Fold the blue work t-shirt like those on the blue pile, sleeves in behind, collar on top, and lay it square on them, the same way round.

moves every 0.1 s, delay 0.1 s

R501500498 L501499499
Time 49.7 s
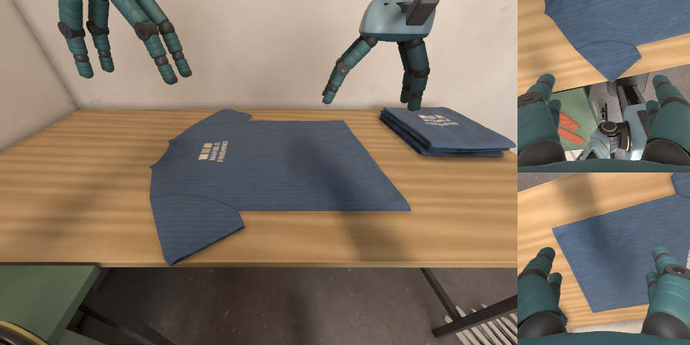C540 R546527335500600500403500524112t519434631i519566631m481566631r481434631e563508270 L456514327500600500597500476112t519566631i519434631m481434631r481566631e416497273 E514540

E490498
E466494
E432488
L500500498 E399482
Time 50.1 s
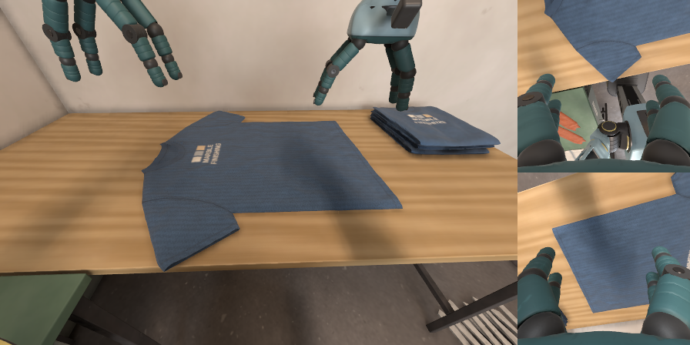C539 R540527338500600500402500518112t519434631i519566631m481566631r481434631e561509274 L450514324500600500598500482112t519566631i519434631m481434631r481566631e414497267 E510539

E379478
E377477
L501499499 E394480
E427487
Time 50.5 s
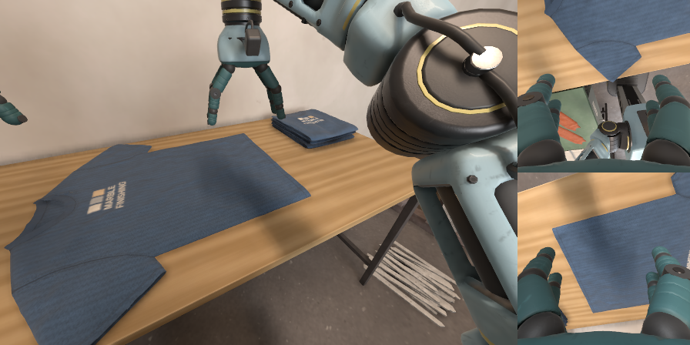C534 R486529344500600500404500471112t519434631i519566631m481566631r481434631e534510296 L413516290500600500596500529112t519566631i519434631m481434631r481566631e406499224 E483534

hold
hold
hold
hold
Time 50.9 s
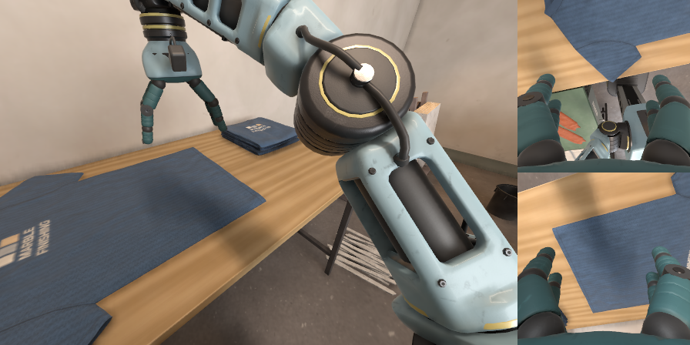C532 R465530339500600500411500454112t519434631i519566631m481566631r481434631e521511301 L403517272500600500588500547112t519566631i519434631m481434631r481566631e409499206 E472532

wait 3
R501500499 L501500499
hold
Re503497502 Le498497499
Re506493503
Re509490505
Re510488505 Le496492496
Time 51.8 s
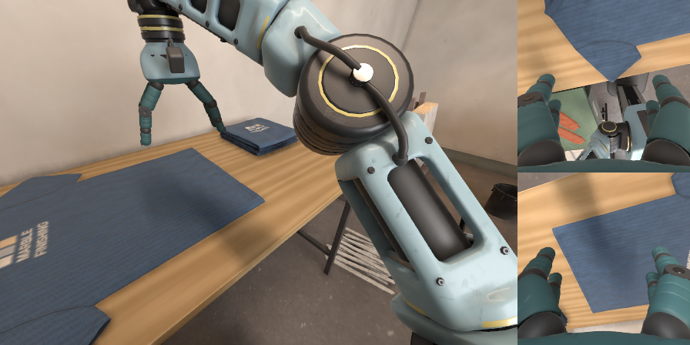C532 R464530339500600500412500453112t519434631i519566631m481566631r481434631e521511302 L402518272500600500588500547112t519566631i519434631m481434631r481566631e409500205 E472532

Re510487506 Le496491496
Re511485506 Le494490495
Re512483506 Le493489495
Re512482507 Le491488494
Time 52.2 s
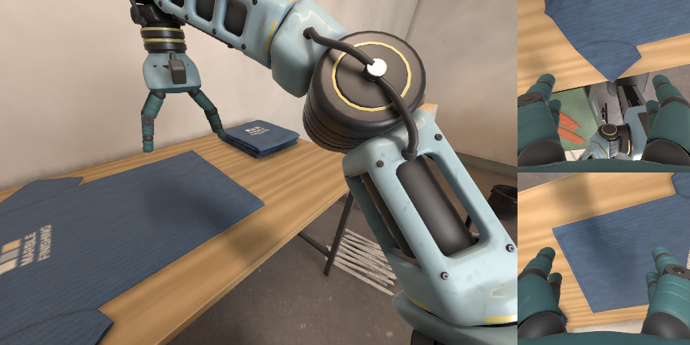C532 R464534339500600500412500453112t519434631i519566631m481566631r481434631e524510303 L402521272500600500588500547112t519566631i519434631m481434631r481566631e408500204 E472532

Re512481507 Le491486494
Re512480508 L502500499e490485494
Re512478508 Le490484494
Re511477508 Le489483494
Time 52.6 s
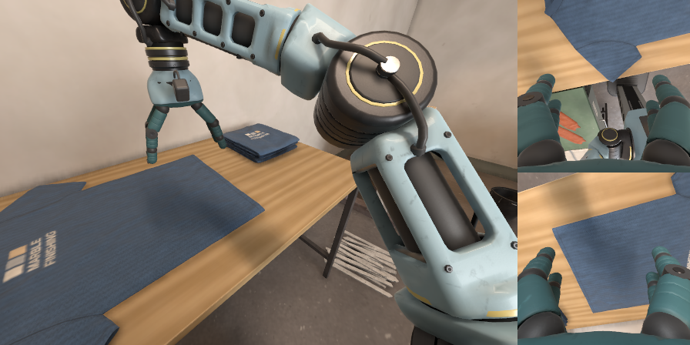C532 R464540339500600500412500453112t519434631i519566631m481566631r481434631e528510305 L402527272500600500588500547112t519566631i519434631m481434631r481566631e405502202 E472532

Re511476508 Le489482494
R501500499e510476508 L501500499e490481494
Re509476508 Le490480495
Re508476508 Le491479495
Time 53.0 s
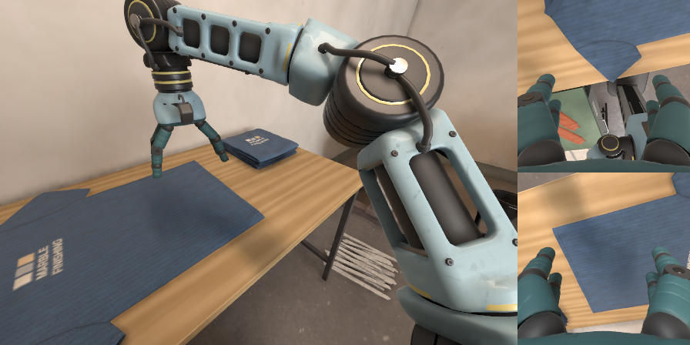C532 R464548339500600500412500453112t519434631i519566631m481566631r481434631e532511307 L403535272500600500588500547112t519566631i519434631m481434631r481566631e402505200 E472532

Re508476508 Le491479496
Re507476508 Le491479496
Re506476507 Le491479497
Re505476507 Le492478497
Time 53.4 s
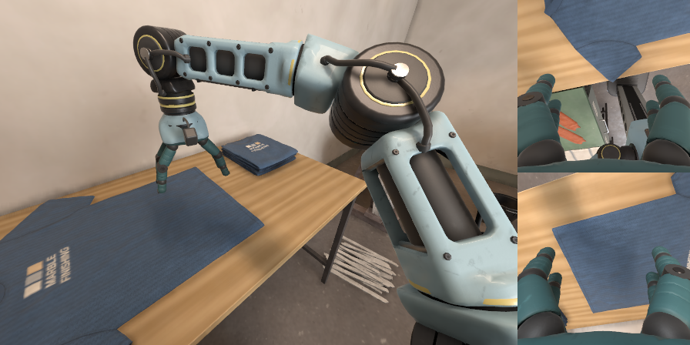C532 R464557339500600500412500453112t519434631i519566631m481566631r481434631e535512310 L403544272500600500588500547112t519566631i519434631m481434631r481566631e399508198 E472532

Re504477507 Le492478498
Re503477507 Le492478498
Re503477507 Le492478499
Re502477507 Le493478499
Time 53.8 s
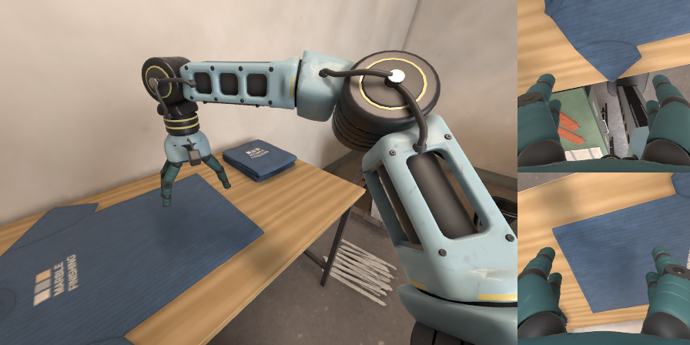C532 R464566339500600500412500453112t519434631i519566631m481566631r481434631e536514312 L402553272500600500588500547112t519566631i519434631m481434631r481566631e397510197 E472532

Re502478507 Le493478499
Re501478506 Le493478500
Re500479506 Le492479501
Re500479506 Le491481502
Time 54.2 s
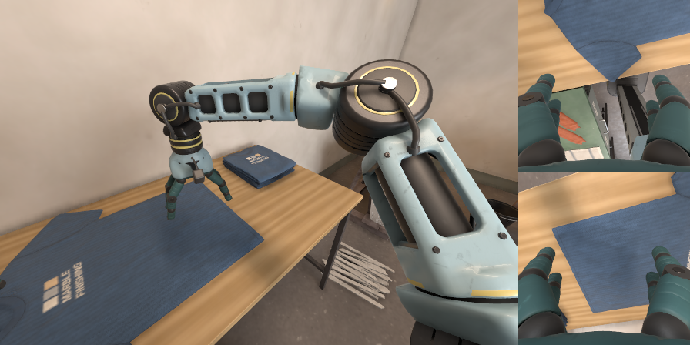C532 R464575339500600500412500453112t519434631i519566631m481566631r481434631e537516313 L402562272500600500588500547112t519566631i519434631m481434631r481566631e394513196 E472532

Re499479506 Le490482502
Re499479506 Le490483502
Re498480506 Le490483503
Re498480506 L502499499e490483503
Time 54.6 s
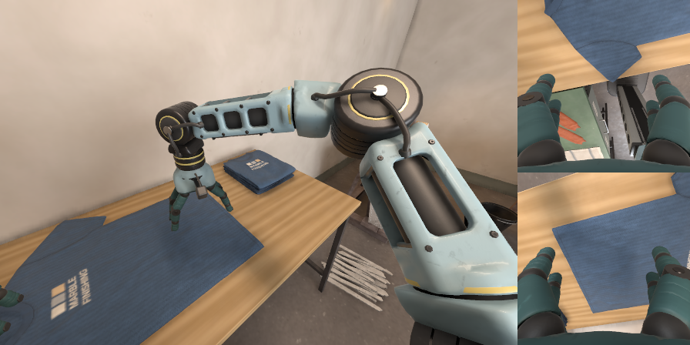C532 R464584339500600500412500453112t519434631i519566631m481566631r481434631e537519315 L402571272500600500588500547112t519566631i519434631m481434631r481566631e392516196 E472532

Re497480506 Le490483503
Re497480506 Le491482504
Re497481505 Le492483504
Re497484505 Le493485504
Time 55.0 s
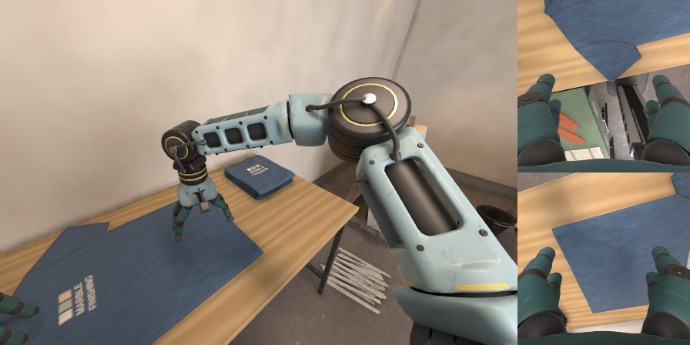C532 R464593338500600500412500453112t519434631i519566631m481566631r481434631e536521317 L403580272500600500588500547112t519566631i519434631m481434631r481566631e389520197 E472532

Re497486504 L501498499e494487504
Re497489503 Le495489503
Re497490503 Le496491503
Re498492503 Le496492503
